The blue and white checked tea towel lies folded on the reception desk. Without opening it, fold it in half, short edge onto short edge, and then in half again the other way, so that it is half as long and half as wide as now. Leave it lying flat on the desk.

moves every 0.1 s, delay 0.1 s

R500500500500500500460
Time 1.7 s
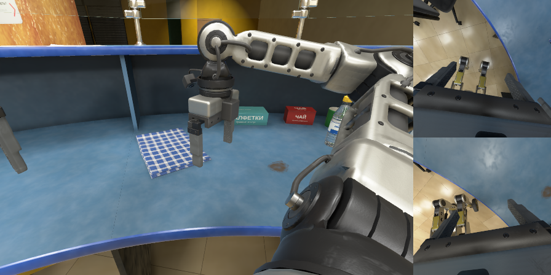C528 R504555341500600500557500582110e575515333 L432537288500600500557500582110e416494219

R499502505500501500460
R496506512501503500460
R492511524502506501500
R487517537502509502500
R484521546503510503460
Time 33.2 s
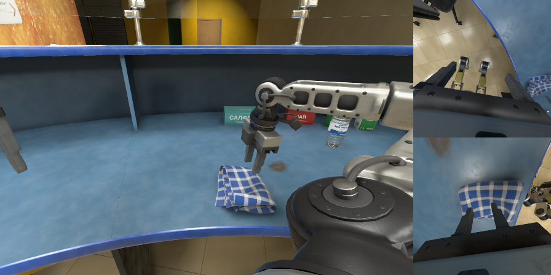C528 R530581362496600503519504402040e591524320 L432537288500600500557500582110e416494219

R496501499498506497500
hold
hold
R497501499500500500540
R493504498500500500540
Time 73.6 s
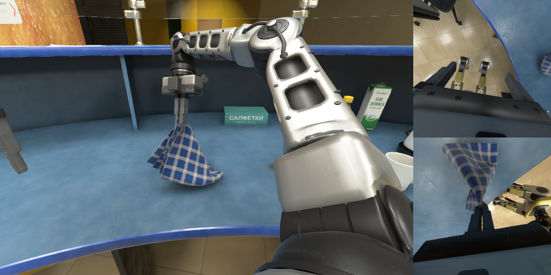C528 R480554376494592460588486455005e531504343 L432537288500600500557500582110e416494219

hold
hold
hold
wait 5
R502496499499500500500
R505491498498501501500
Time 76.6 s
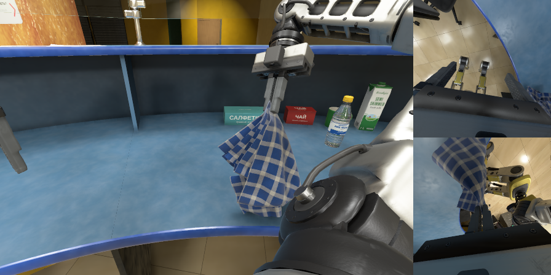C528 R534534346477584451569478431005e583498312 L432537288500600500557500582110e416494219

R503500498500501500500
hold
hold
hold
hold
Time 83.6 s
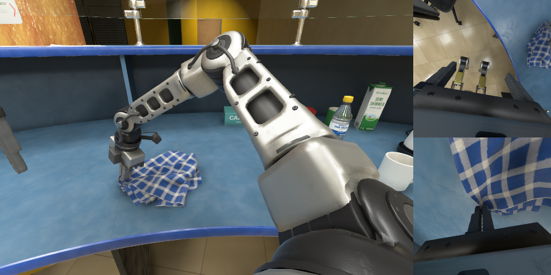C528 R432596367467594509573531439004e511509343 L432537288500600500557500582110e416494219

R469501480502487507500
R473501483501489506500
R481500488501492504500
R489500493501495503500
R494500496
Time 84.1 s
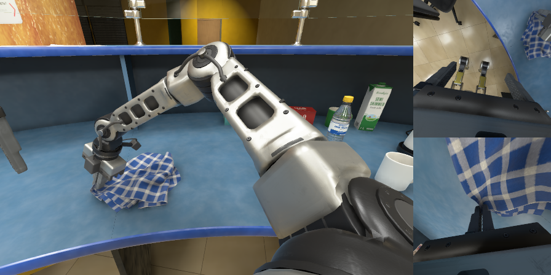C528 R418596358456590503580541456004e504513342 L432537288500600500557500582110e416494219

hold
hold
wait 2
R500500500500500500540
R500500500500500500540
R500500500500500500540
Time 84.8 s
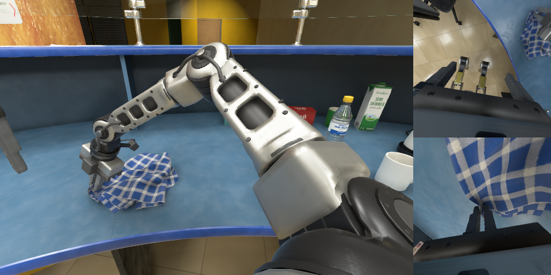C528 R417596357455589503580542457025e504514342 L432537288500600500557500582110e416494219

R500500500500500500520
hold
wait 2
R501501500
R501499500
R502493500
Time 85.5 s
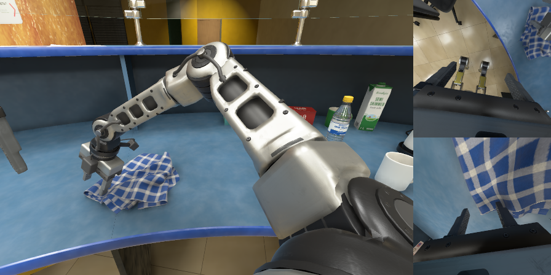C528 R417595357455589503580542457060e504513342 L432537288500600500557500582110e416494219

R503485499
R505472497
R510462495
R521462498501500500500
R532469501503500500500
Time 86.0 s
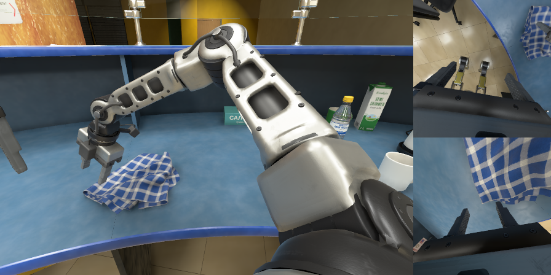C528 R421582356455589503580542457060e509507341 L432537288500600500557500582110e417494219

R541479504504500500500
R546486506505500500500
R547489506505500500500e549496499
R547489506505500499500
R548490507505500499500
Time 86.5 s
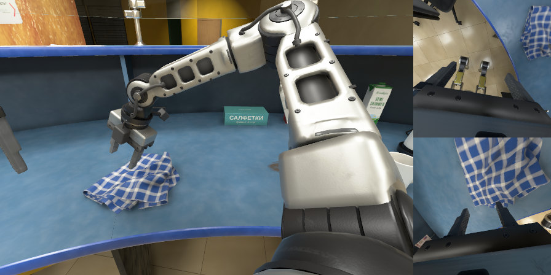C528 R444571359454588511580546461060e534498340 L432537288500600500557500582110e416494219

R548490507505501500500
R546490506504501500500
R542491506504500499500
R531493505504500499500
R520496503
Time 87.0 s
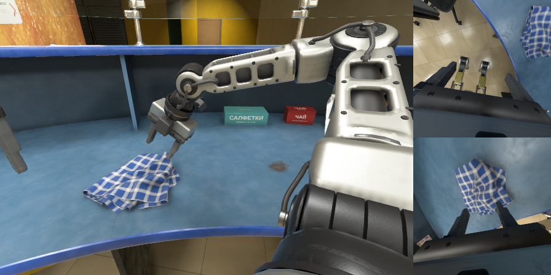C528 R468566362454587519579550465060e562506337 L432537288500600500557500582110e416494219

R510498502
R503500501
hold
hold
hold
R501500501
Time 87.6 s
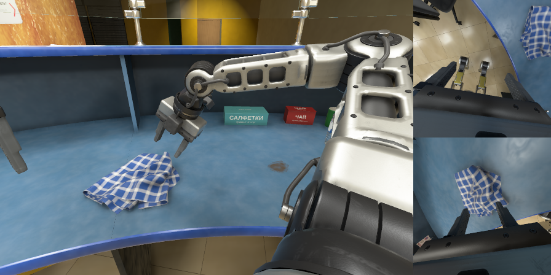C528 R472565363455587520579550465060e567509335 L432537288500600500557500582110e416494219

R502499503
R504499505500502501500
R506499506500503501500
R507499508500503501500
R508499511500503501500
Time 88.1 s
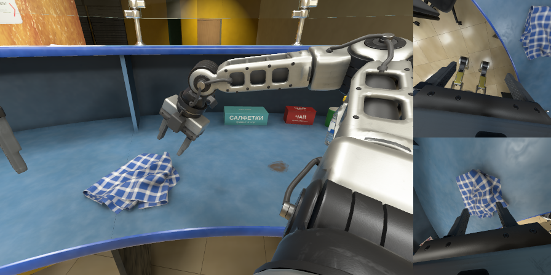C528 R475565366454586522577551462060e569511335 L432537288500600500557500582110e416494219

R510499512499503501500
R511499513499504502500e509510498
R512500513499504502500e509514499
R512501513498504502500e507515500
R511503513498504502500e507515500
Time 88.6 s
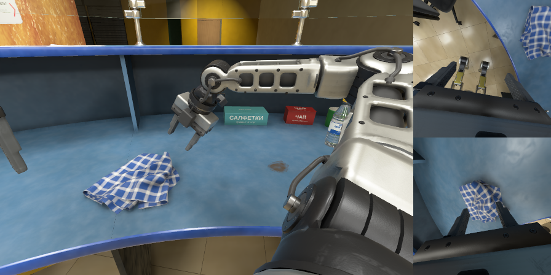C528 R480564372453585523573552457060e573515334 L432537288500600500557500582110e416494219

R510504512498504502500e505516501
R509505511497503502500e505517501
R507506510497502501500e502518503
R504507509497501501500e501520504
R501508507497501501500e500519504
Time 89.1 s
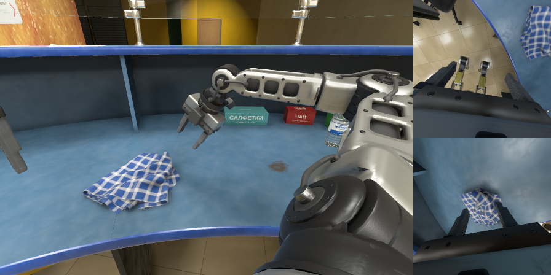C528 R485567378451585521569552450060e576524335 L432537288500600500557500582110e416494219

R499508506497500501500e497516505
R496507505497498501500e494515507
R493506504497497500500e493515508
R491505503498497499500e490513508
R490504502499497499500
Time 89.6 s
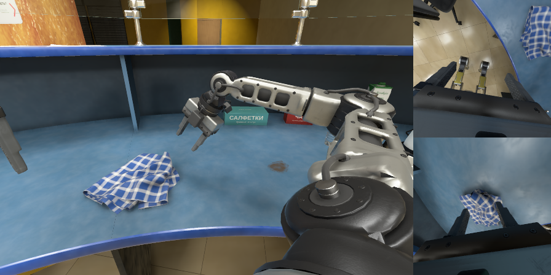C528 R483571381450585515570550449060e573534338 L432537288500600500557500582110e416494219

R489502502499496499500
R488499502500496498500e487507509
R488498502501496498500e486501508 Le500498500
R488497502501495498500e487497507 Le501499500
R488494503502495497500e484497508
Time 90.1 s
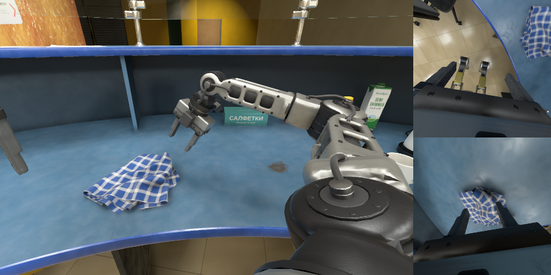C528 R477572382451587511575548454060e567538342 L432538288500600500557500582110e416494219

R489491503503495496500e485494508 Le500501500
R492492503503496496500e488494505
R493491504503497497500e489494503
R494492503503497497500e489493504
R495491503503498497500e491493503
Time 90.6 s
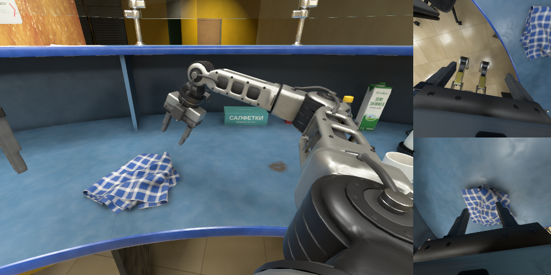C528 R472567384456589512581545462060e559535346 L432537288500600500557500582110e417494219

R497492503503498497500e493492502
R498493503502498498500e495492501
R499494503502499498500
R499495502
R499496501501500499500
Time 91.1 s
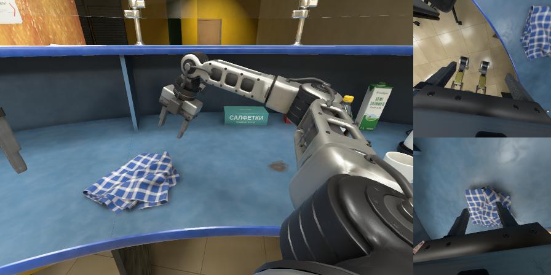C528 R470563385460591514584542467060e555531347 L432537288500600500557500582110e417494219

R499497501
hold
hold
hold
R500501500 L501504505500496498460
R500503501500500499500 L503509510500490496460
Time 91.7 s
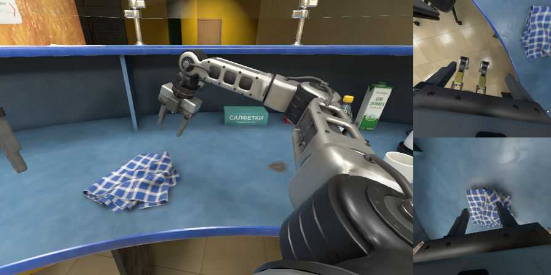C528 R470562386461591515585542467060e554530347 L432537288500600500557500582110e417494219

R499505502500500498500 L505517518501482493460
R498505501499500498500 L507523526502475490460
R498506501499500497500 L508527531502471488464
R498507502499499497500 L508528532502470488500
R498506502499500497500 L507528532502469487500
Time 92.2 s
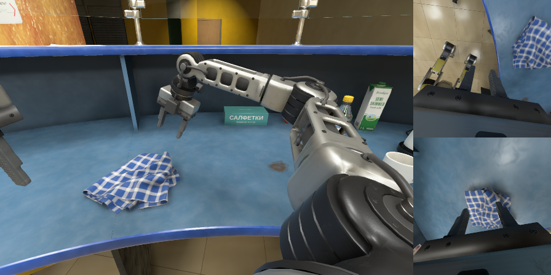C528 R469564386464592514586539467060e552530348 L435547299514599505522492597032e417501226

R498506501499500497500 L507527533502469487500
R498507501499500497500 L507527534502469488500
R499507502499500497500 L507527534502470488500
R498507502499500497500 L506526532502470488500e502515510
R497507501498500497500 L505524530502469488500e502512508
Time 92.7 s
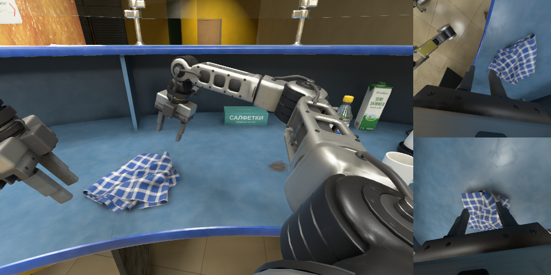C528 R468568387469594512588533466060e549530349 L438562318530593521462491592032e417512234

R498509501498500496500 L505522526502471488500
R497511502498500494500 L504522523502474489500
R495516503498500493500 L506529524503481493500
R495520504498500493500 L508538526503488497500
R496520504498500494500e483498502 L508540523503491498500
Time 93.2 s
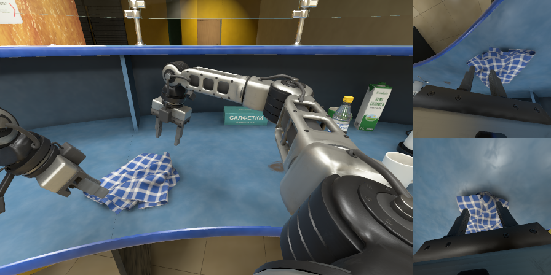C528 R466574388478597509591523465060e542530350 L441577333533585541422500562032e418521239

R496516502498500495500 L507535518503492498500
R497510501498500497500 L504524512503495499500
R499507501499500498500 L504515507502497499500
R500503500 L501507503
hold
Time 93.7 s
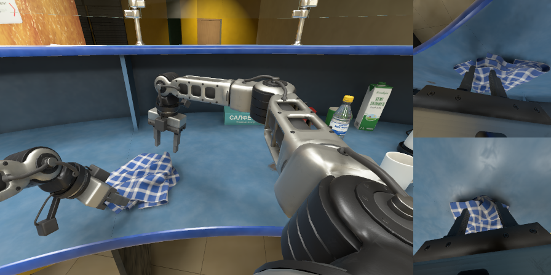C528 R465582389487599505592514465060e535529351 L445593342530582549414500552032e423531245

hold
hold
R500503500500500499500 L501501500499498502500
R500507500499500498500 L502503499497496504500
R500512501499500498500 L504505499495495505500
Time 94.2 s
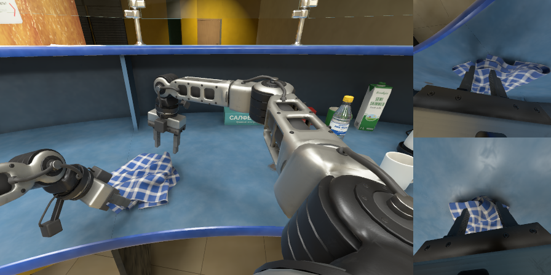C528 R465583389488599505593513465060e535530351 L445594342527583549413499550032e423531245

R500514501499500498500 L503506500493494506500
R500512501499500498500 L504507501493494507500
R500511500499500498500 L504508501494494506500e516501509
R500512500 L503509502e508509506
R500513500 L502510503499499501500e503515504
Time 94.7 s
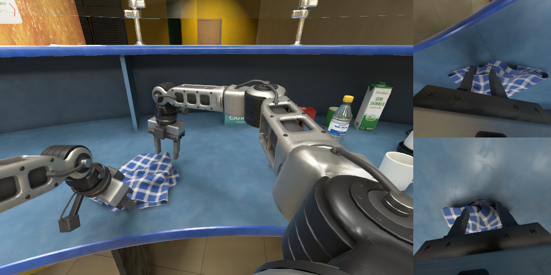C528 R465590390492600503593509465060e531532351 L447597342513590541409495541032e431528250

R500511500 L502508503e502512502
R500507500 L501505502e501508501
R500503501 L500503501e500506501
R500502501 L500504501e500506500
hold
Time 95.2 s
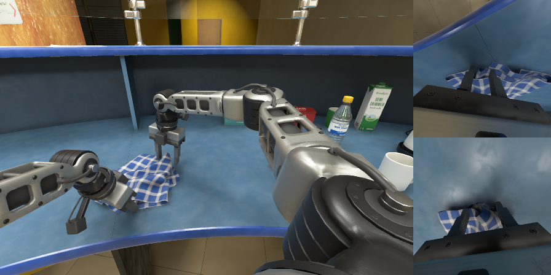C528 R465594390491600503593509465060e531533351 L447601343513590541409494540032e432534251

hold
hold
R499500500500500500460 L499504500499500500468
R499500500500500500460 L497504501
R499500500500500500460 L496504501e500508500
R500500500500500500490 L497504501e499510499
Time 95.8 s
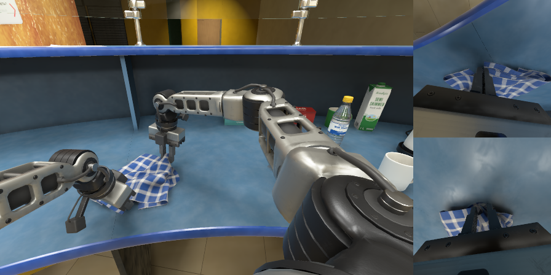C528 R464595390491600503593509465020e531533351 L446601344512590541409494540002e433535252

R500501501500500500493 L495504501
R500501501500500500493 L496504501
L497503500
R499500500 L498503500
L498503500
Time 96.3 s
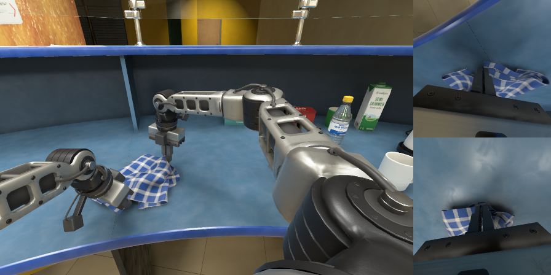C528 R464594390491600503593509465004e531533351 L445601345513590541409495540002e433537252

hold
L499502499
R499500501
hold
L499501499
hold
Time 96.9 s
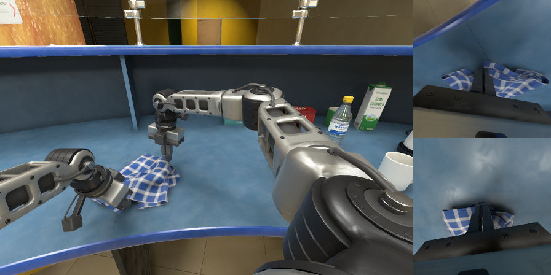C528 R464594390491600503593509465004e530533351 L445601344513590541409495540002e433537251

hold
hold
R499499500 L500499500500500500500
R499496500 L499495499501500500500
R499491500500500501500 L499489499502500500500
R498487499501501502500 L499483499503499500500
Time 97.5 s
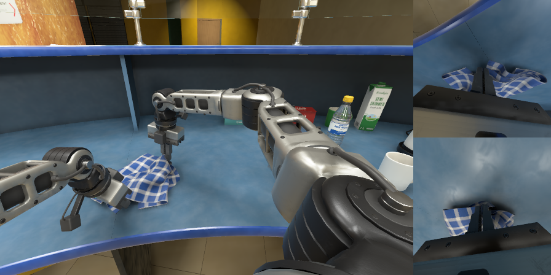C528 R464593390491600503593509465004e530533351 L444599344512590541409494540002e432536251

R497483499501501502500 L499477499503499501500
R497479499501501502500 L498472498503499501500
R496476499501500502500 L499468497504498501500
R495473499501499502500 L500466497504497500500
R494472498501497502500 L500465496503496499500
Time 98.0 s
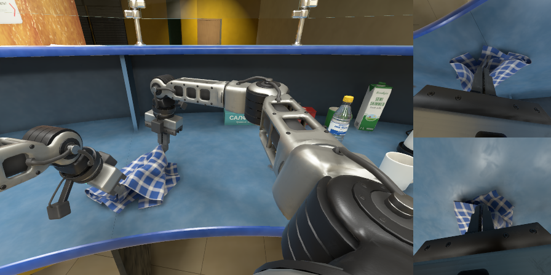C528 R462582389487599505592514464004e532530351 L444584343509587548408490537002e427526247

R493471498501495502500 L501465495502494499500
R492469498500493502500 L502465495502494499500
R492467498500493502500 L502465496502494499500
R492466498501494502500 L502465496502495499500
R494466498501495502500 L503466495502495499500
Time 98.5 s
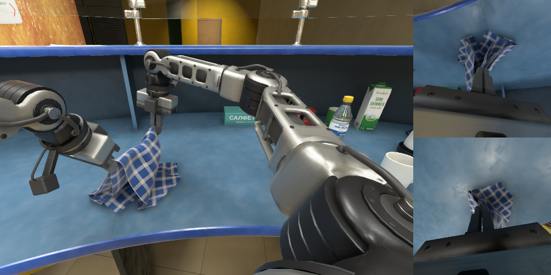C528 R458565388483598505595518474004e529525350 L445565341506585553404490526002e425514242

R494465497500495502500 L504466495502495499500
R495465497500494502500 L505466496501495500500
R497466497501494502500 L506466496500494500500
R499466497501495502500e494483495 L507466496500494500500
R499466497500495501500 L508466496500495500500
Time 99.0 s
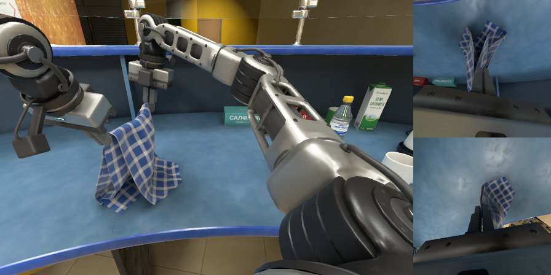C528 R455545387478598504596522485004e525518348 L447545338501584555402491516002e428503238

R499466497500495501500 L508466496499495499500
R499467497500495502500 L507467496499495499500
R500467497500495502500 L507467496500495500500
R500469496501496501500 L508468496500496500500
R500472497501496501500 L506472496500496500500
